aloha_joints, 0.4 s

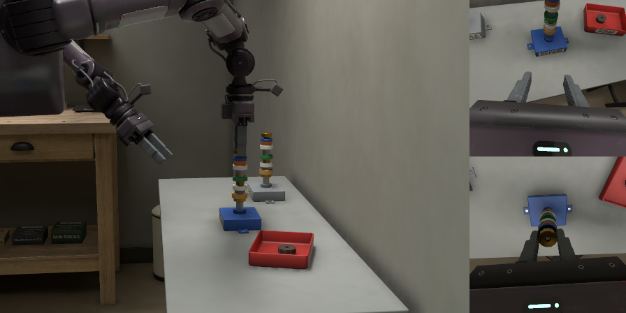R joints 103 1 -115 66 -72 21 -11, 556 1 184, 0 0 -100, -24 -97 0, 28. L joints 88 69 -125 141 -11 -43 -91, 396 105 163, 60 -39 -70, -55 -84 0, 52. Torso joints 801. Base. Camera -101 -1484 467, 39 90 -18, 92 -40 0
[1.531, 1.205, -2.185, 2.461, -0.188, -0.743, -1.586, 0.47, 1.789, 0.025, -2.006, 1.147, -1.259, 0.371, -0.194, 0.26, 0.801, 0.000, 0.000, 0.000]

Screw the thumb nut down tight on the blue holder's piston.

[1.532, 1.206, -2.185, 2.461, -0.188, -0.743, -1.587, 0.47, 1.791, 0.023, -2.008, 1.151, -1.258, 0.371, 0.695, 0.00, 0.800, 0.000, 0.000, 0.000]
